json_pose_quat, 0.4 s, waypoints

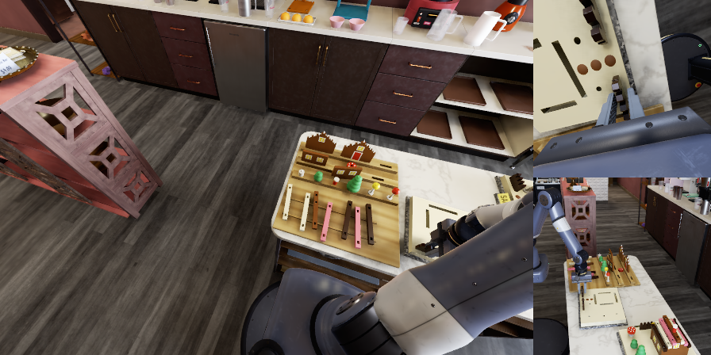R 387 -241 54, 0 0 -100, -100 1 0, 22. Base. Camera 8 179 752, 53 21 -82, 37 -93 0
{"arm": {"position": [0.387, -0.241, 0.054], "rotation": [0.001, -0.704, 0.710, 0.000], "gripper": 0.022}, "base": [0.000, 0.000, 0.000]}

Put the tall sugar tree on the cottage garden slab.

{"arm": {"position": [0.390, -0.237, 0.078], "rotation": [0.001, -0.704, 0.710, -0.001]}}
